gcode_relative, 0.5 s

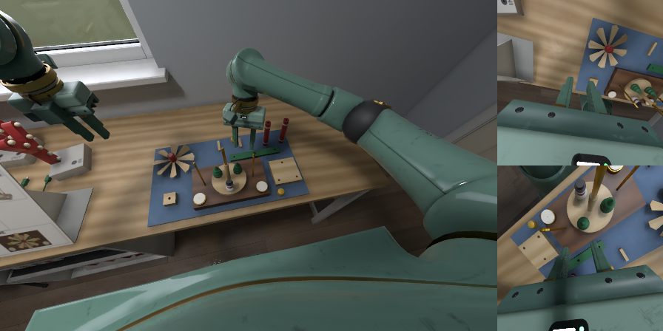R 478 -68 154, -23 9 -97, 38 93 0, 39. L 500 297 259, 0 0 -100, 0 -100 0, 26. Base. Camera 149 -14 569, 51 -11 -85, -21 -98 0

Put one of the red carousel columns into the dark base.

T1 G91 G1 X41.6 Y-68.0 Z27.7 A-2.2 B-5.4 C-17.6 S39.3
